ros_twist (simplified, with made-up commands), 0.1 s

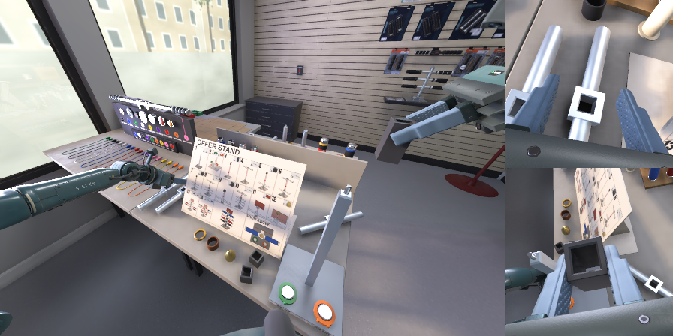R 412 -199 418, 24 71 -67, 94 -33 -1, 32. L 631 394 92, 70 -25 -67, -33 -94 1, 58. Base. Head 7 34. Camera 117 11 526, 82 10 -56, 13 -99 0

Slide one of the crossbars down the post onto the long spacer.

right_twist: {linear: {x: -0.068, y: 0.072, z: 0.006}, angular: {x: 0.00, y: 0.00, z: 0.00}}
right_gripper: {position: 0.000}
left_twist: {linear: {x: 0.015, y: -0.024, z: -0.077}, angular: {x: 0.00, y: -0.10, z: -0.26}}
left_gripper: {position: 0.058}
cmd_vel: {linear: {x: 0.000, y: 0.000}, angular: {z: 0.00}}
head: {pan: 0.00, tilt: 0.00}
